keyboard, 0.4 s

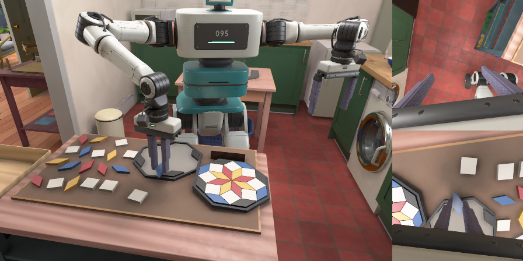R -103 489 671, 0 100 -1, -91 1 42, 28. L 475 378 881, 0 100 0, -96 0 -29, 128. Base. Camera 545, 1 48 88, 100 -1 0

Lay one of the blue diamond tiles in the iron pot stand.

R> a36 f2 w84 e14 x5
